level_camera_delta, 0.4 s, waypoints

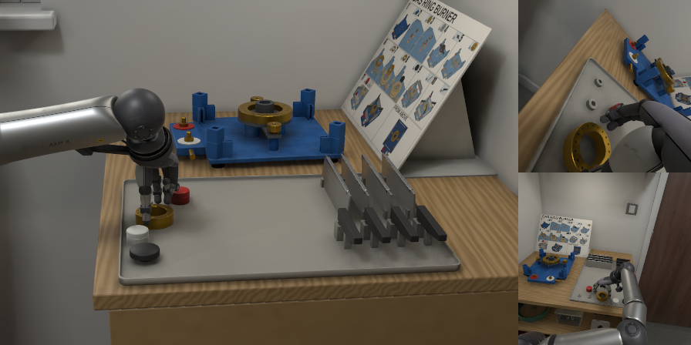R -148 520 1206, 0 100 -1, 19 1 98, 67, tips 13 1 105, 20 80 106, 5 81 106, -8 34 55. Base. Camera 549, 1 36 93, 100 -2 0

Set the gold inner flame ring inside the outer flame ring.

R500502500501500500491t500506499i500491499m500492500r500500501 B500500500
